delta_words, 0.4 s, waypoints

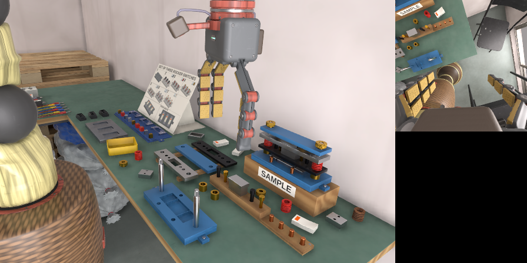R 48 191 461, 0 100 0, 29 0 -96, 132. Base. Camera 570, 1 38 92, 100 -2 0

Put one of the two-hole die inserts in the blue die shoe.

R right 44 up 6 away 30 ccw 2 close 40
